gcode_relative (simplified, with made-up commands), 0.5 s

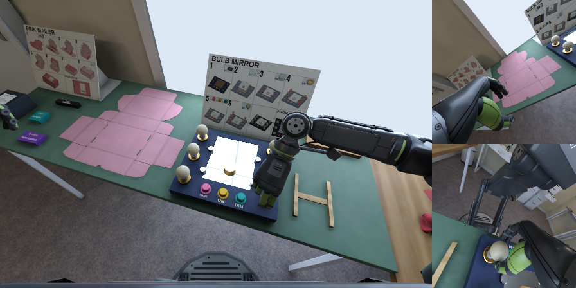R 315 -156 94, 0 0 -100, -86 51 0, 48, tips 11 14 124, 23 76 126, 6 77 125, -10 40 66, -22 39 59. L 361 484 309, 1 -1 -100, -98 19 -1, 45, tips 15 -16 125, 24 -77 125, 6 -77 125, -10 -40 66, -22 -39 59. Base. Head 0 52. Camera 97 3 612, 62 0 -79, 0 -100 0

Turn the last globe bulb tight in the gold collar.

T1 G91 G1 X2.8 Y-41.6 Z-0.5 A0.0 B0.0 C0.0 S44.0
T1 M100 (thumb) 2.8 3.1 0.7
T2 G91 G1 X-0.8 Y0.0 Z0.3 A0.0 B0.0 C0.0 S44.9
